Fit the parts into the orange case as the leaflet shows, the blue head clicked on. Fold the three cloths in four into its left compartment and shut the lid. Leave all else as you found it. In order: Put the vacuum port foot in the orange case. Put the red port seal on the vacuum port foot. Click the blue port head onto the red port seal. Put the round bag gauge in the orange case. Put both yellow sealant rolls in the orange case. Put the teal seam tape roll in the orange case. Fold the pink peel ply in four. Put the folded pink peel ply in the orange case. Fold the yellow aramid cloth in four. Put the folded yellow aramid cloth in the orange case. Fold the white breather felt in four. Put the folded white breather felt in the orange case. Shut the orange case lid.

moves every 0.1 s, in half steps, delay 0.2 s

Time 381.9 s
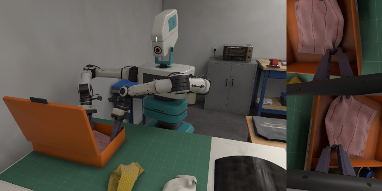C520 R425652503514589457469463413018e406585606 L458651491472591471531537587018e540568474

R503450522505500498500 L512450519504500499500
R500446517505498498500 L510444514506500500500
R498446512508498496506 L508446507507500498506
R495446502510500495500 L509446499511500498500
R492446497515500493510 L510446491516500497510
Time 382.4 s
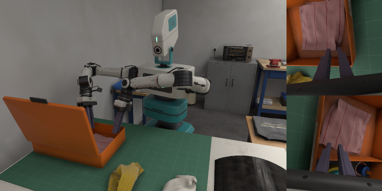C520 R426640508516590459469465412018e406582610 L461639496471592474531535589018e543562474

R493446491516498491500 L512446483517502495500
R490448486513498492504e507468451 L512450479516502497500
R490460486511500493500 L509460480513500498500
R491472488508500496500 L506474483509500499500
R494488494 L503488491
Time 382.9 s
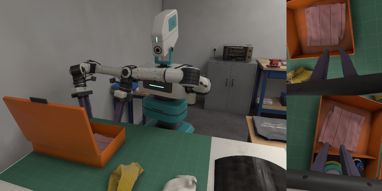C520 R424625507522593471468479408030e407575601 L464624493474596487533522592028e550560471

L501496498501500498503
R500500500500500500500 L500498500500500500500
hold
hold
hold
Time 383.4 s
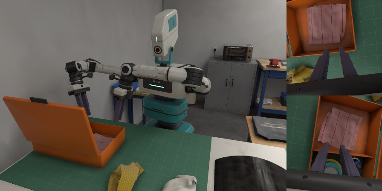C520 R422621505524594474467483407030e408573597 L465621490475596491533517593028e552560470

hold
B500500504
B500500515
B500500531
B500500545
R503500497 B500500557
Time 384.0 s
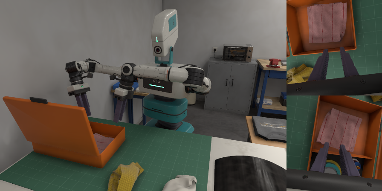C520 R424621503525593475469483406030e408573594 L466621489475596490531518593031e555560470

L503500499 B500500565
R501500498 L503500499 B500500568
B500500568
B500500564
B500500555
